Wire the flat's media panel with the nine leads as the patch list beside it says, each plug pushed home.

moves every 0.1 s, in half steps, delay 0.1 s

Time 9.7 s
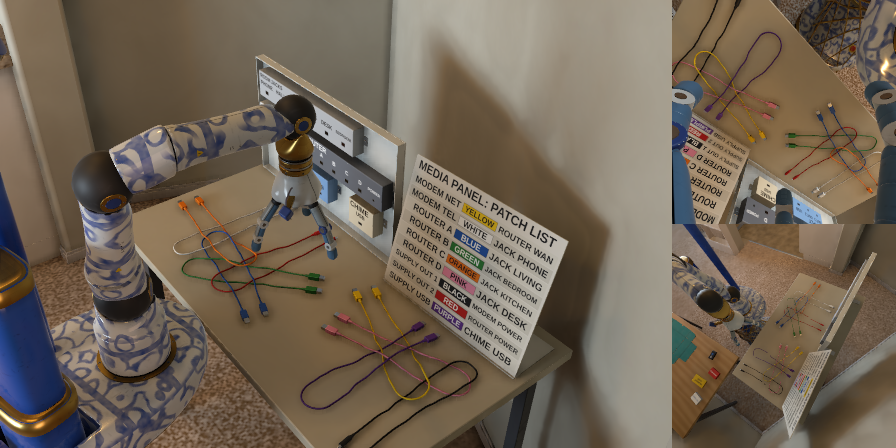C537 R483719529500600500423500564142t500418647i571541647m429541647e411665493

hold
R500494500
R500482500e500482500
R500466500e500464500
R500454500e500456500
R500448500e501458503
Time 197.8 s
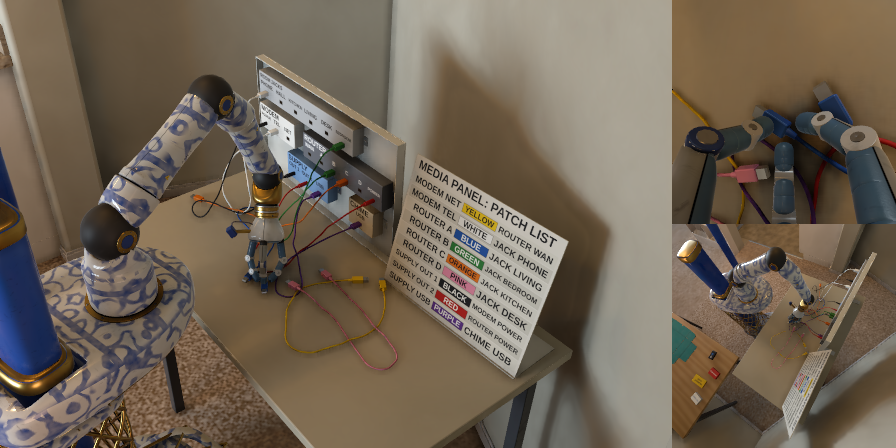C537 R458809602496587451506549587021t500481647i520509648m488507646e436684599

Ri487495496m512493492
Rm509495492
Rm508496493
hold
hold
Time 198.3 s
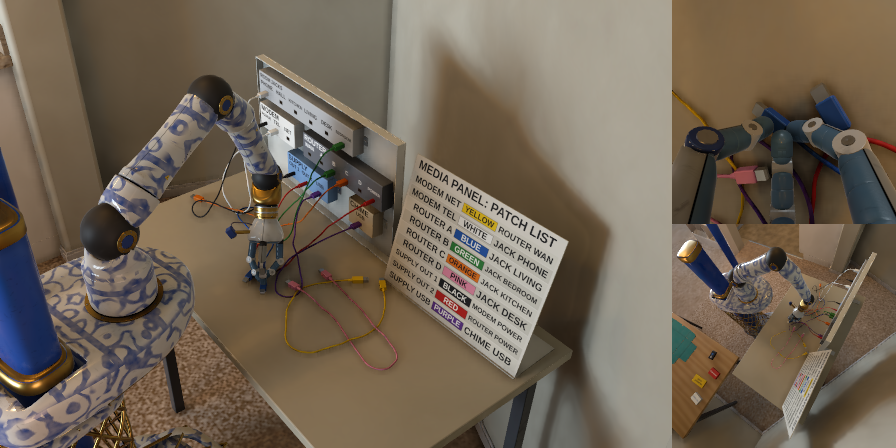C537 R457809602497587450506550586008t500481647i510505645m504496635e436684599

hold
hold
Ri504503502m497503505
Ri509505502m488508510
Ri508505502
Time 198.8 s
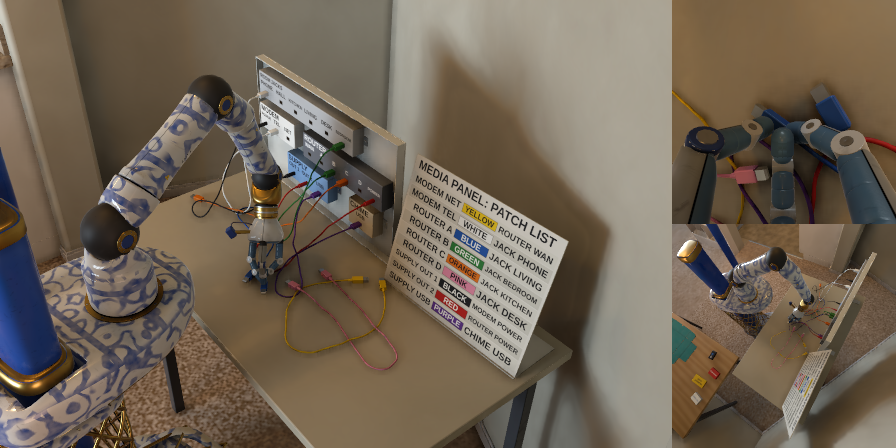C537 R457809602497587450506550586009t500481647i509505645m506495633e436684599

Rm488508508
Ri504502501m489507506
Ri501501500m489507505
Rm488508506
Rm487509506
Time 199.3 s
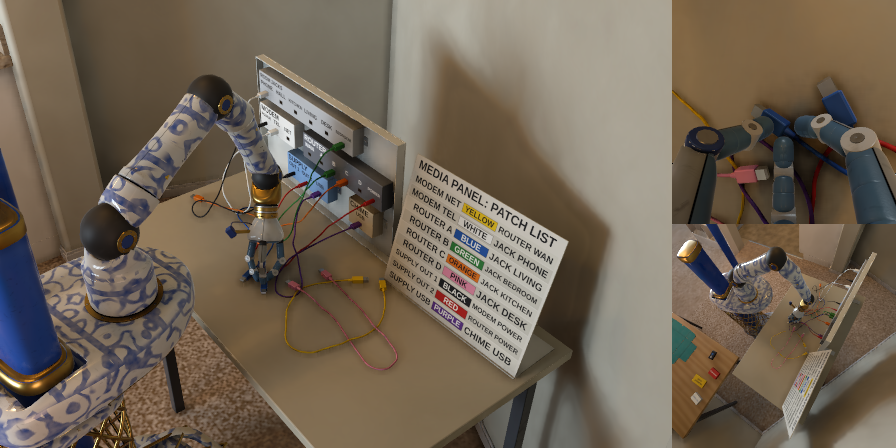C537 R457809602497587450506550586015t500481647i517510647m493503643e436684599

Rm487510506
Rm492505502
Rm495503500
hold
R501496503m498502499
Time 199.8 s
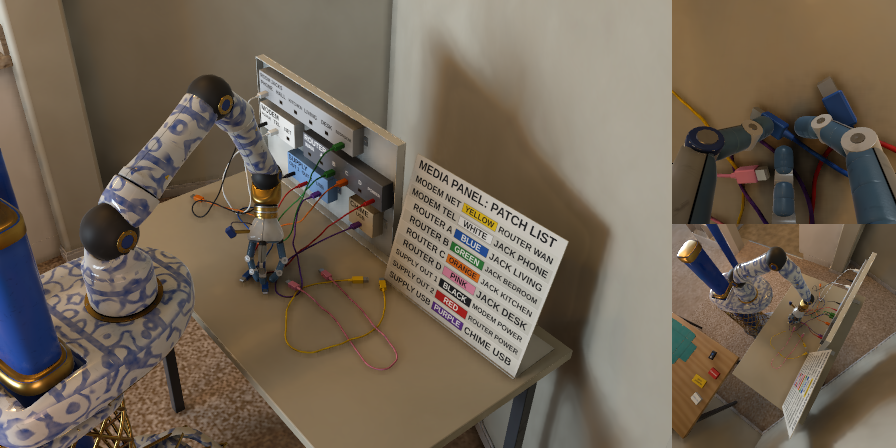C537 R457809602497587450506550586024t500481647i517510647m482510647e436684599

R502474513m501501499
R502454524m503499499
R502454536m503498500
R502468540
R500484528
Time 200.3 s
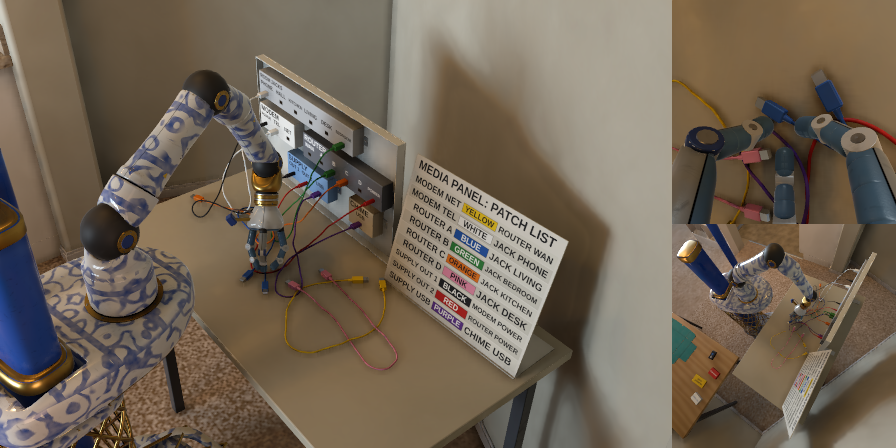C537 R458801607497587451506550587024t500481647i517510647m482511646e434681598

hold
R502500501
hold
Ri497498500m503498500
hold
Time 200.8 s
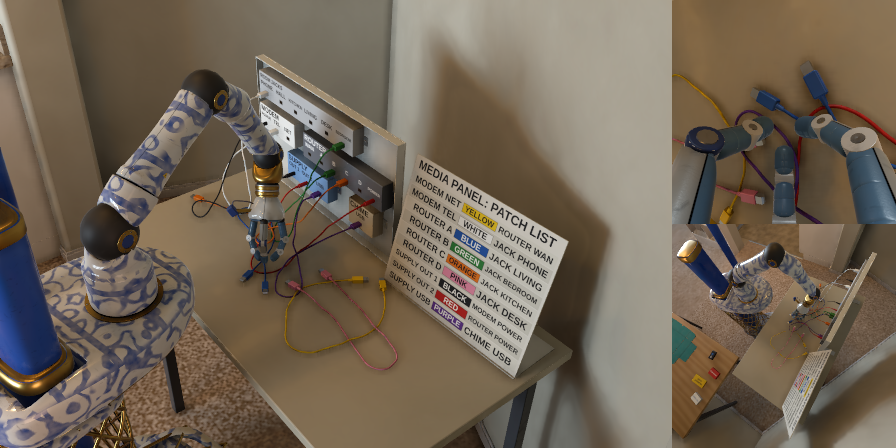C537 R458799611497587450506550586023t500481647i517510647m483510646e433681599

Rm503498500
hold
hold
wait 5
R500514477500488500500
R498530455500478500500
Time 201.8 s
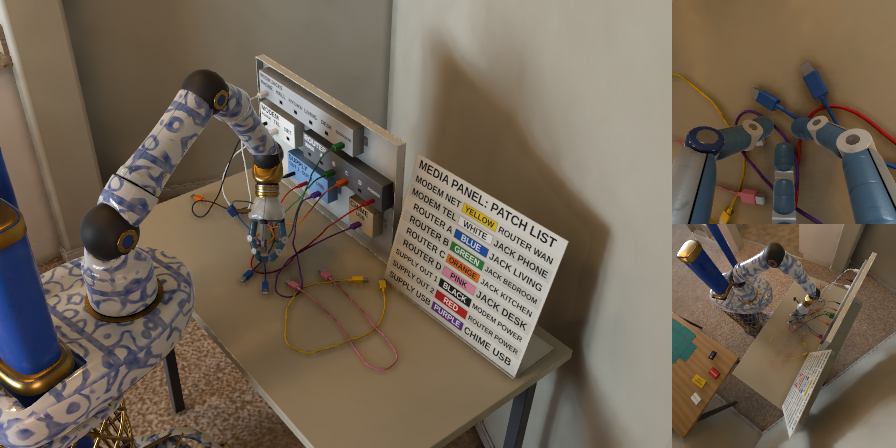C537 R458799611497587450506550586018t500481647i514508647m487508646e433681599

R499536458500480500500
R498538471500488500500
R499532486500494500500
R500524493
R501512498
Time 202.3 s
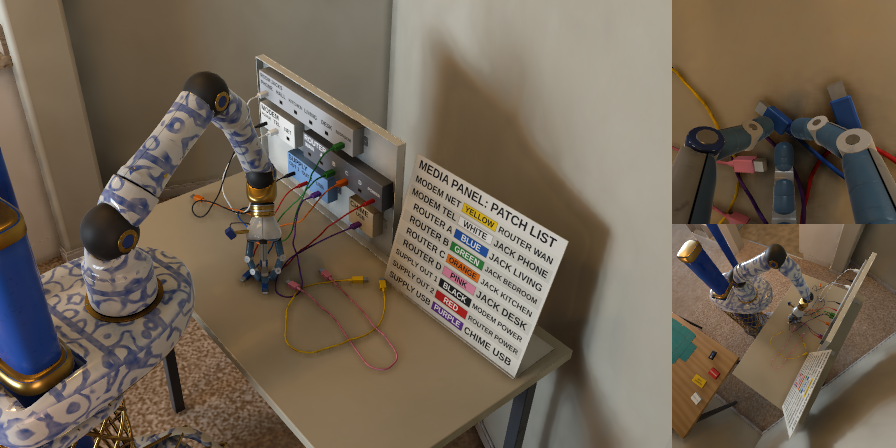C537 R458809602503587450494550586018t500481647i514508647m487508646e434683600

hold
Ri501503502m499503502
Ri501505503m498505503
Ri490498499m509498499
Ri485495492m515494492
Rm514494492
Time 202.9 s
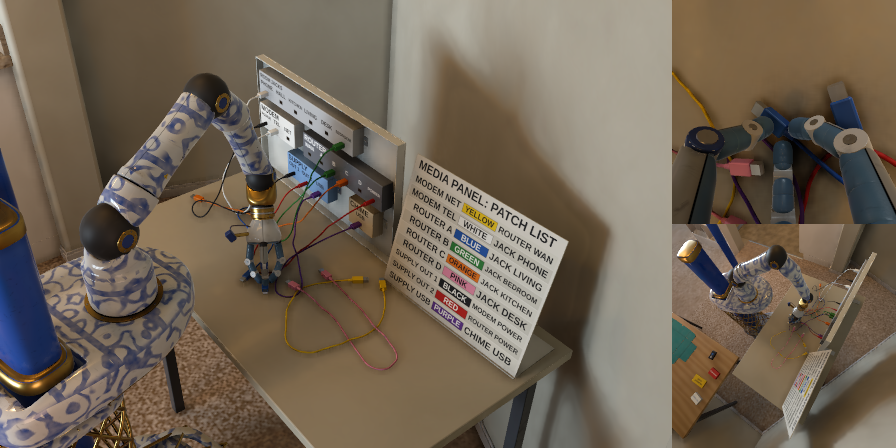C537 R458810602503587450494550586014t500481647i512506647m488506647e434684600

Ri492498494m509497494
Ri492501496m508500495
R500500500t500501499m508500496
Ri492501497
hold
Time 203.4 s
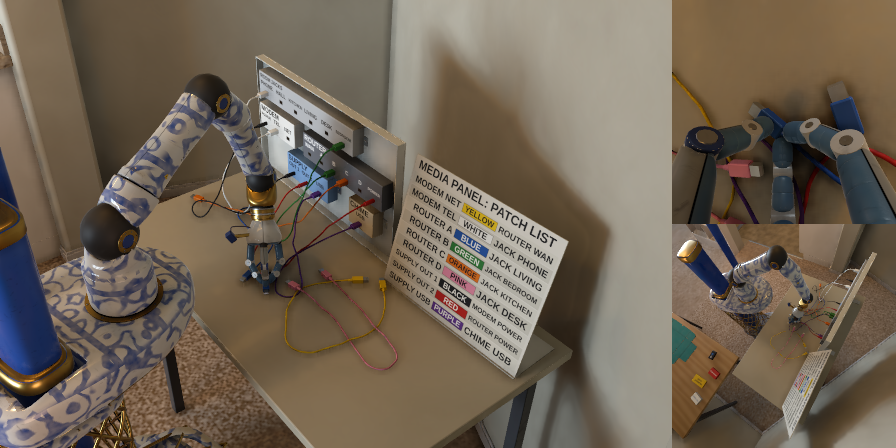C537 R458810602503587450494550586009t500481647i508503644m492503644e434684600

hold
Rt500500501
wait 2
Ri491499496
Rt500500499i490495494m510495494
Ri486493491m514493491
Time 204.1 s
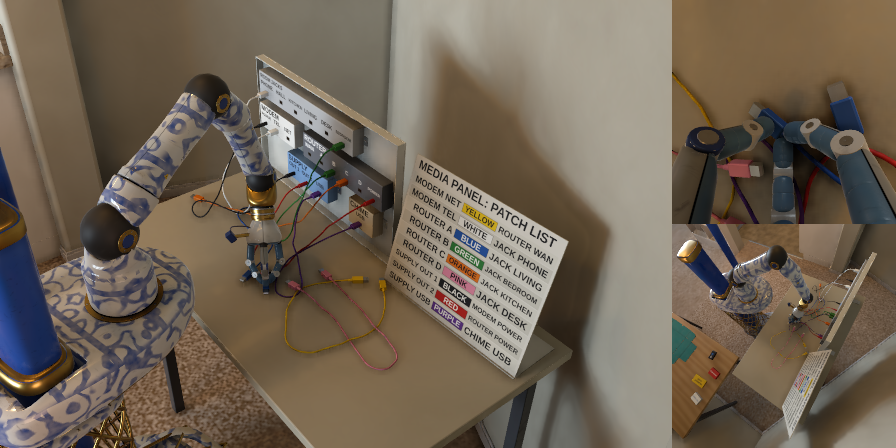C537 R458810602503587450494550586009t500481647i508504645m492504644e434684600

Ri487494491
Rt500501499i487496492m513496492
Ri487498492
Rt500504499i487498493
Rt500504499m513498492
hold
Rt500500501
Rt500501501
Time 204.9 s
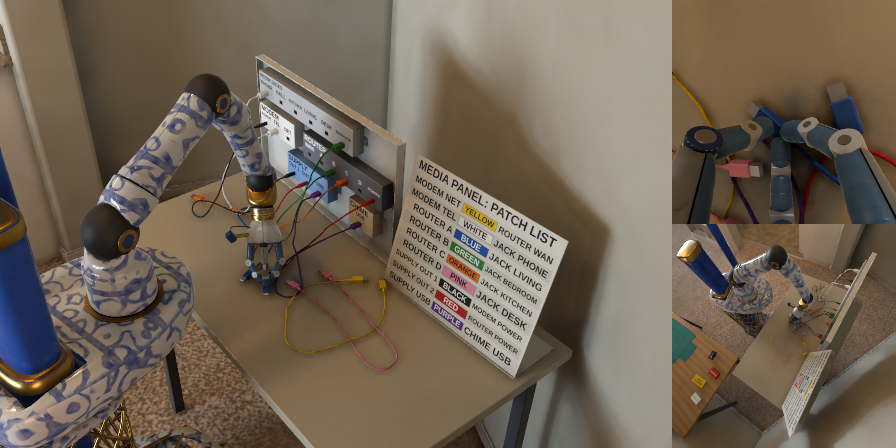C537 R458810602503587450494550586008t500481646i508501644m492501644e434684600

hold
hold
Rt500502499
R499496497500498500500t500502498
R498470496500492500500
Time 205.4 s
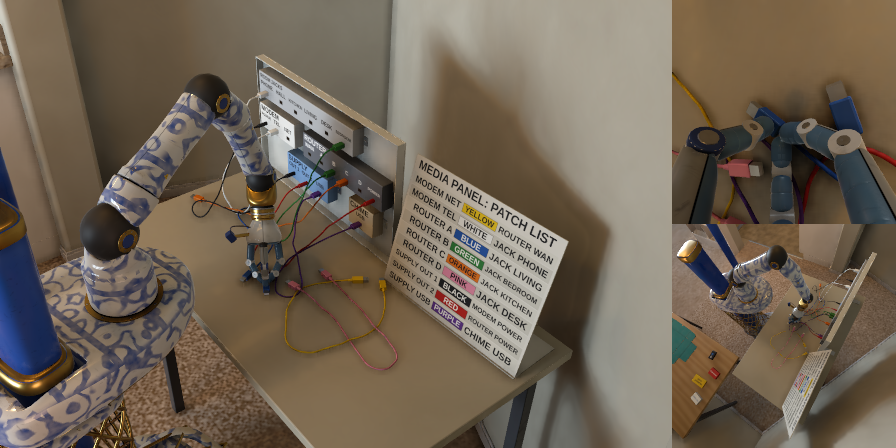C537 R458810602504587450494550586006t500481647i507501643m493501643e434684600

R496440500500482500500t500499500
R493418505502468501500t500498500
R491408511502456501500t500497501
R492416526500446500500
R494430538500440500500
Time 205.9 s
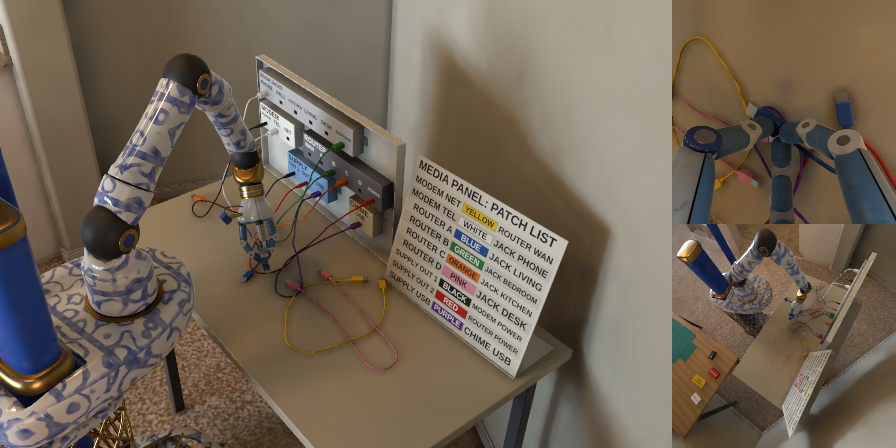C537 R457789605520587456465548580006t500480646i507500643m493501643e424667592

R497442549500436500500t500501501
R499446553501438498500
R504446558501438498500
R507446560498438499500
R508448562498438499500
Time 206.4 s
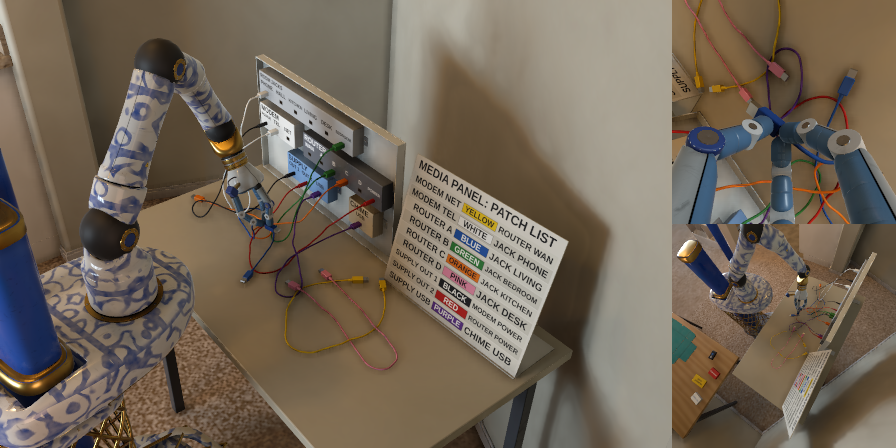C537 R458775619540588473429548551006t500480647i507500643m493501643e416659586

R510448566501436498500
R514454568503438499500
R515458569501438498500
R519464571501438498500
R522472573503436499500
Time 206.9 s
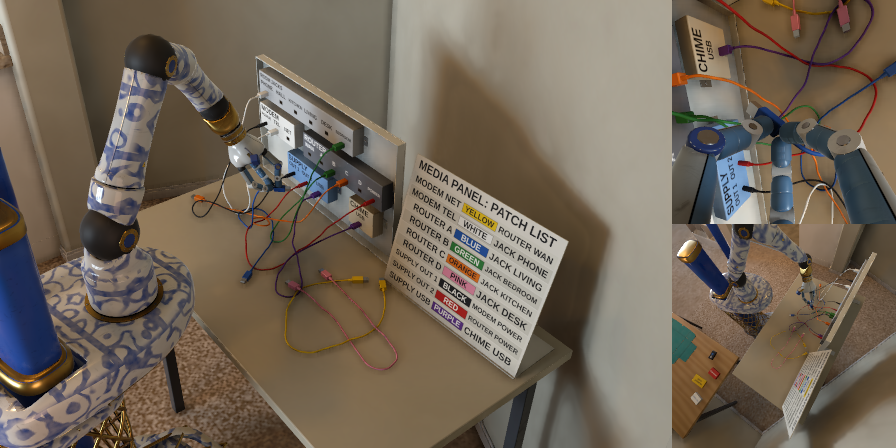C537 R461763638549587499413549501006t500480648i507500643m493501643e413654580

R529484574503436499500
R538496570503440499500
R552514558503452499500
R564530542503466499500
R561534526503476499500
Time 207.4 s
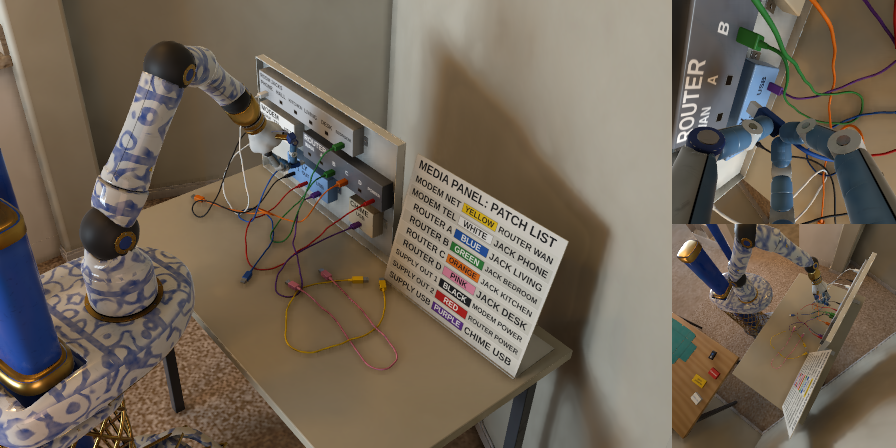C537 R472762657543587524424549457006t500480648i507500643m493501643e422657579

R549528515503484499500
R529516505503492499500
hold
hold
hold
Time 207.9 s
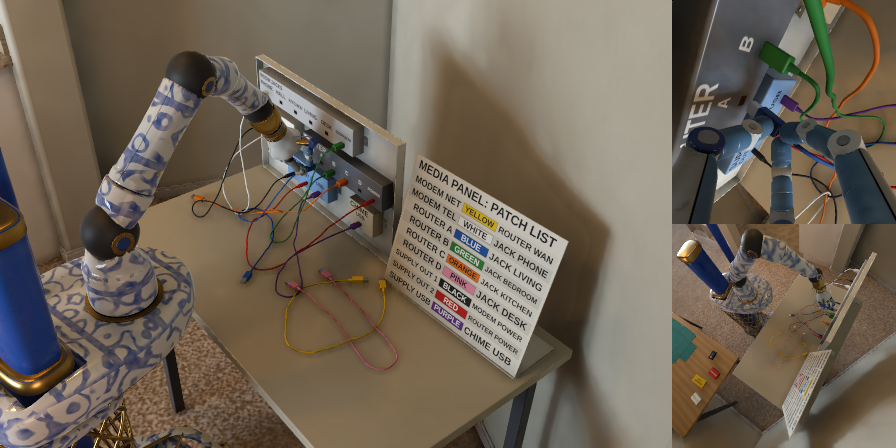C537 R480767660540587530429550450006t500480648i507500643m493501643e431663581

R503502502504500500500
R506502506507498500500
R508500507
R508498507
R510498506
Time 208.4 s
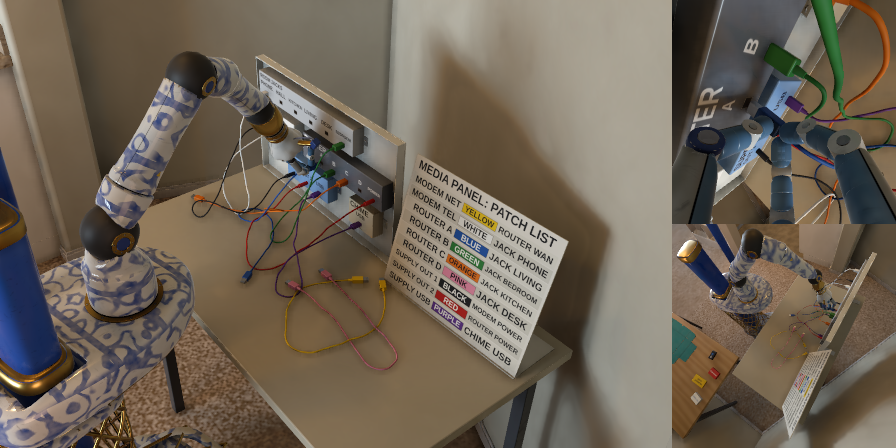C537 R482767661540586533430552451006t500480648i507500643m493501643e431663581

R510498506
R510498506t500500499
R513496510
R515496511t500500498
R515496511t500500499i489496493m512495492
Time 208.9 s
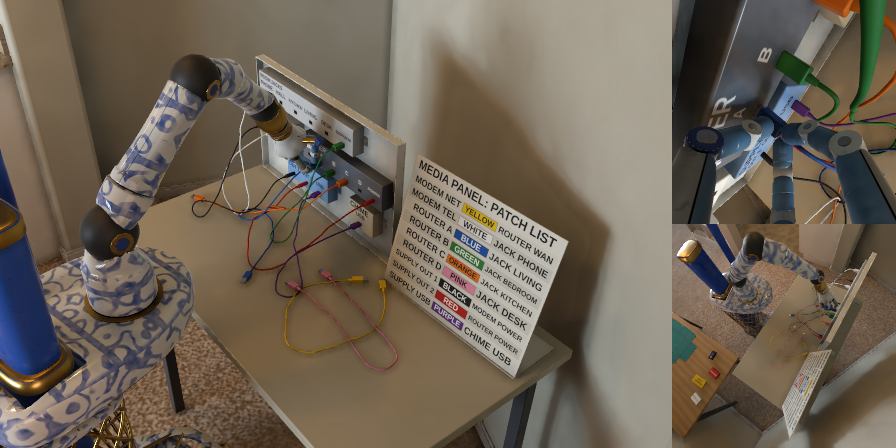C537 R484766663540586532429551451007t500481647i507503643m493503643e433665581

R516496512i489494493
R518498513t500500501i489492493m511492492
R516500512
hold
hold
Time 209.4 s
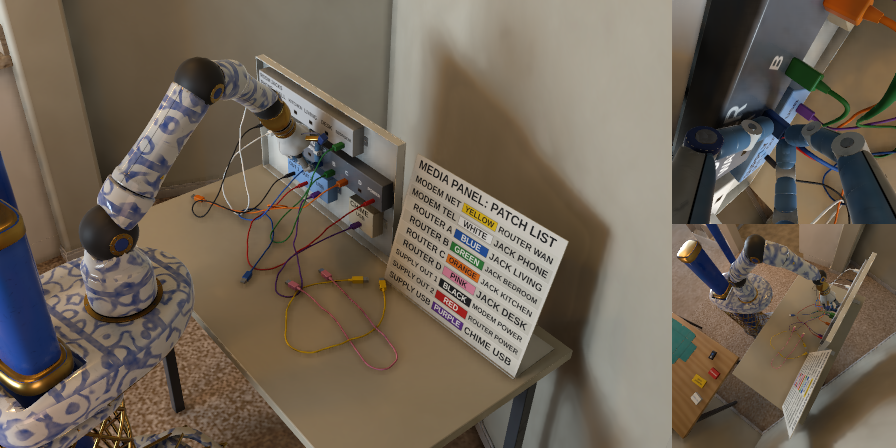C537 R486766664540586532429551451009t500481647i506506644m493506644e435667582

hold
Ri506503499m494504499
hold
Ri507503499m493503499
Ri508500499m492500499
Rt500497500i509503500m493503500
Rt500495501i504502501m496502501
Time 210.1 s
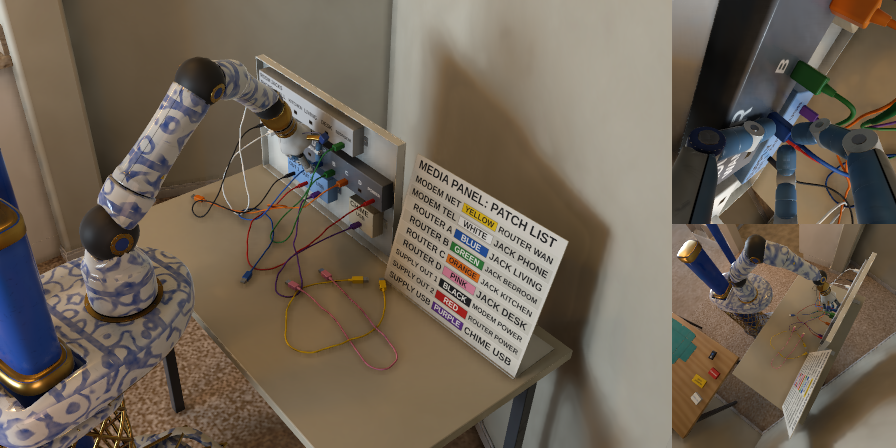C537 R487766665540585533430552451017t500483646i513509642m487510642e435667582

Rt500494502
Rt500492502i499501501m500500501
Rt500492502
Rt500492502m501500500
Rt500492503
Rt500493503
R502494501
R486476492503496499500t500497501
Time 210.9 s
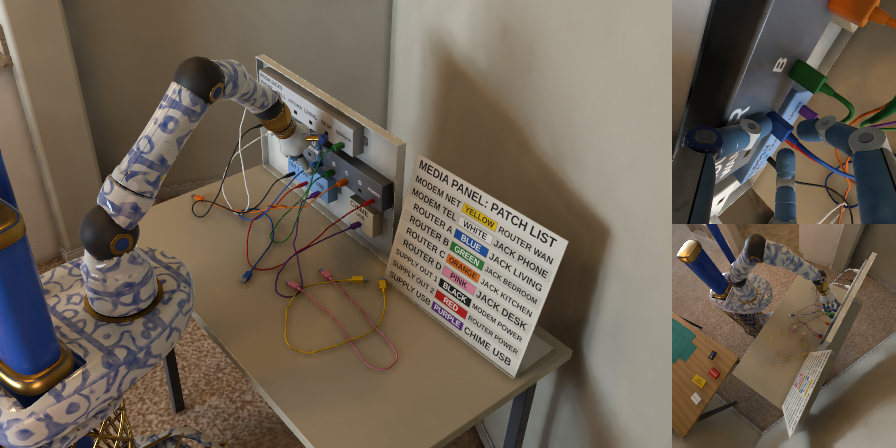C537 R486766665541585533430552451025t500479648i516512643m483512643e435666582

R467456481506492497500t500499500
R443444467512488495500t500504498i500499501m500500501
R425440461516488496500i500499502m500499502
R416436458518488497500t500503499i500498503m500498503
R412436456520486498500
